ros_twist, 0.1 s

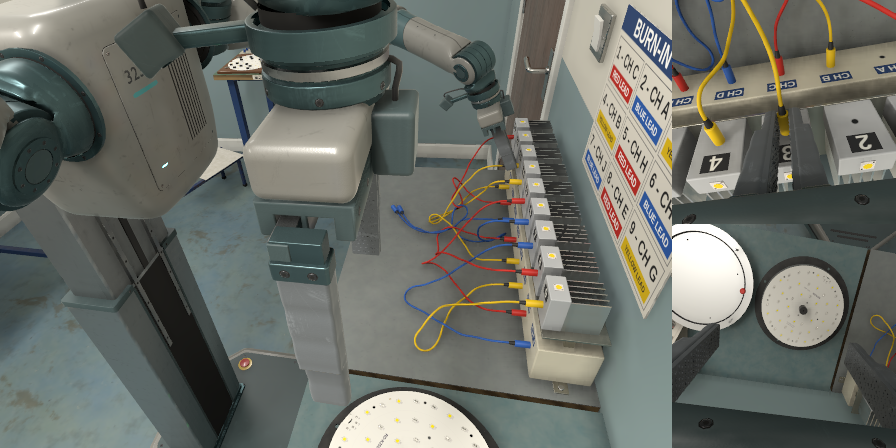R 463 -330 474, 0 0 -100, 0 100 0, 128. L 684 411 159, 42 -1 -91, 3 100 0, 11. Base. Camera 521 -537 720, -23 75 -62, 97 21 -9

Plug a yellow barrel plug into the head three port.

right_twist: {linear: {x: 0.000, y: 0.000, z: 0.000}, angular: {x: 0.00, y: 0.00, z: 0.00}}
right_gripper: {position: 0.128}
left_twist: {linear: {x: 0.000, y: -0.005, z: -0.002}, angular: {x: 0.00, y: 0.00, z: 0.00}}
left_gripper: {position: 0.022}
cmd_vel: {linear: {x: 0.000, y: 0.000}, angular: {z: 0.00}}
